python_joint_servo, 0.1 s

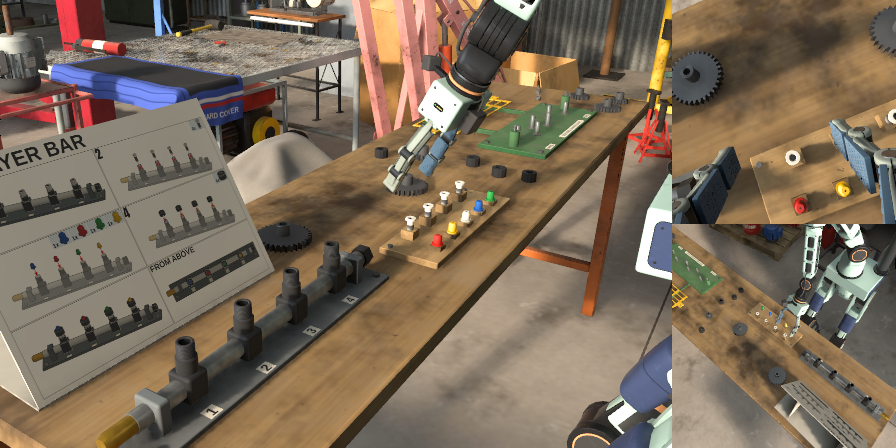R joints 47 33 43 135 -118 21 -72, 496 -60 131, 47 -5 -88, -13 -99 -1, 92. Torso joints 380. Base. Camera 15 924 528, 49 -77 -41, -84 -54 1
arm.servo_j([0.812, 0.581, 0.758, 2.350, -2.052, 0.367, -1.251])
arm.gripper.move(0.092)
torso.move(0.380)
base.move(0.000, 0.000, 0.000)

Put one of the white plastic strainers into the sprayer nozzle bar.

arm.servo_j([0.855, 0.674, 0.791, 2.371, -2.200, 0.452, -1.156])
arm.gripper.move(0.059)
